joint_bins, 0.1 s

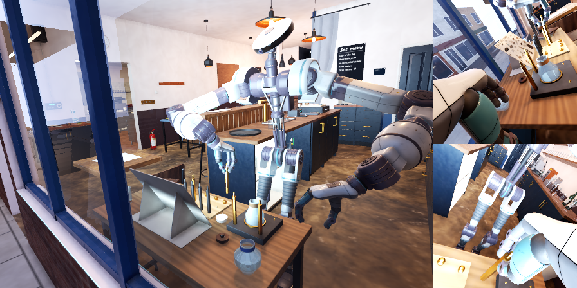R joints 78 35 -86 105 110 -89 -96, 457 -39 957, -4 3 -100, -96 27 5, 5, tips 21 44 153, 34 72 155, 9 68 154. L joints 31 74 -43 93 128 -44 -78, 569 432 892, 13 -23 -96, -47 84 -26, 68, tips 21 -14 153, 34 -102 155, 9 -102 154. Torso joints 554. Base. Camera 1310 658 1338, -73 -65 -22, -65 76 -6

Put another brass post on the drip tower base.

130 119 125 125 127 119 116 0 128 128 128 128 128 128 128 128 128 128 128 128 128 128 128 128 146 128 128 128 128 128 128 128 128 128 128 128 128 128
